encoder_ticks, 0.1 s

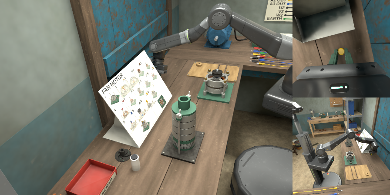R joints -26 73 35 21 68 -83, 714 340 25, -7 33 -94, 98 21 0, 21. Torso joints 470. Base. Camera -145 1156 726, 63 -54 -56, -69 -72 -9
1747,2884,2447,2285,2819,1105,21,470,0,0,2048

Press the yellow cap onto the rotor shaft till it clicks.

1749,2845,2483,2284,2819,1115,0,470,0,0,2048
